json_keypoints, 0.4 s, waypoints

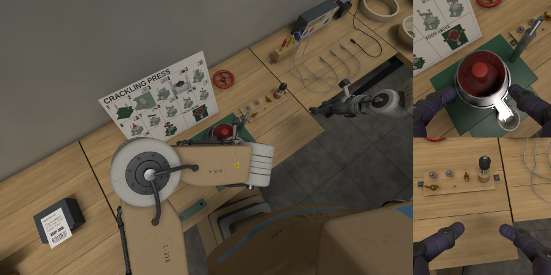R 399 -370 201, 50 5 -87, 10 -100 0, 44, tips 0 -31 146, 0 30 147. L 389 18 221, 50 -14 -86, -32 -95 -3, 66, tips 0 41 146, 0 -41 147. Base. Camera 208 169 855, 31 -13 -94, -34 -94 1
{"right": {"points": [339.5, -375.7, 305.1, 396.2, -338.0, 201.2, 402.4, -401.5, 201.2], "thumb": [0.0, -30.6, 145.8], "index": [0.0, 29.8, 146.6]}, "left": {"points": [329.4, 35.1, 323.8, 375.5, -22.3, 219.8, 402.5, 59.0, 222.3], "thumb": [0.0, 41.5, 146.0], "index": [0.0, -40.7, 146.9]}, "base": [0.0, 0.0, 0.000]}

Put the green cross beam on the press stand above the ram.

{"right": {"points": [339.6, -375.5, 305.2, 396.3, -337.7, 201.4, 402.6, -401.5, 201.4], "thumb": [0.0, -30.4, 145.8], "index": [0.0, 30.6, 146.6]}, "left": {"points": [303.6, 101.2, 295.0, 362.4, 74.6, 185.1, 336.5, 156.5, 185.0], "thumb": [0.0, 41.7, 146.7], "index": [0.0, -41.1, 146.9]}, "base": [0.0, 0.1, 0.000]}
